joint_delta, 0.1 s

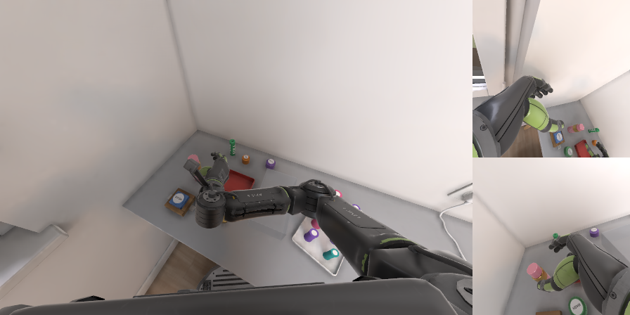R joints 49 7 -84 115 -16 -105 150, 444 88 206, 64 58 -51, 67 -74 -1, 76, tips 15 1 125, 24 92 126, 6 92 125, -10 41 66, -21 39 60. L joints 116 130 -59 132 107 -79 87, 248 433 474, 64 -57 -50, -57 -80 19, 71, tips 15 -6 125, 21 -91 126, 4 -93 125, -12 -92 122, -28 -94 108. Torso joints 453. Base. Head -3 50. Camera 98 -1 638, 65 -4 -76, -6 -100 0

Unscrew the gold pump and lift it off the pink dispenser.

R394457520395380552506484t500505500i500498500m500496500r499500500l500500499 L484473441527472565444479t501479498i500512500m500507500r500501500l500501500 B500500500 E501500
